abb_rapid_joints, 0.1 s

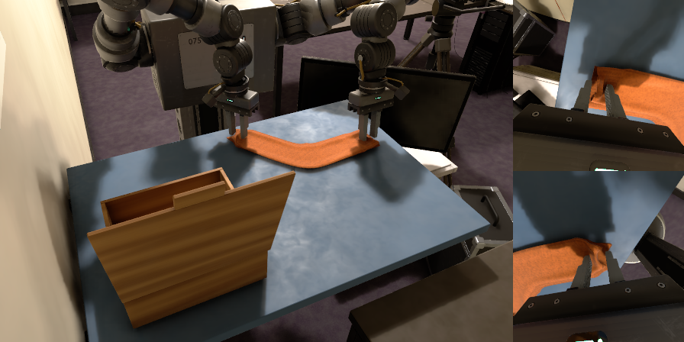R joints 134 -1 -109 128 -47 21 91, 338 -12 21, 3 2 -100, -78 -63 -4, 26. L joints 132 46 -123 128 -68 9 -5, 468 309 21, 22 -1 -98, 12 -99 4, 25. Torso joints 542. Base. Camera 1181 -276 652, -70 26 -66, 35 94 0
T_ROB_R: MoveAbsJ [134.3,-0.8,-109.4,128.2,-47.2,21.0,91.1], vmax, fine, tool0;
T_ROB_R: g_MoveTo 26.4;
T_ROB_L: MoveAbsJ [132.1,45.6,-123.5,128.1,-68.0,9.1,-4.5], vmax, fine, tool0;
T_ROB_L: g_MoveTo 25.5;
Set_torso [541.8];
Set_base [0.0,0.0,0.0];

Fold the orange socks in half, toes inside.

T_ROB_R: MoveAbsJ [135.2,0.5,-108.4,132.3,-46.7,20.0,93.8], vmax, fine, tool0;
T_ROB_L: MoveAbsJ [133.1,48.6,-124.1,127.9,-69.2,9.5,-7.7], vmax, fine, tool0;
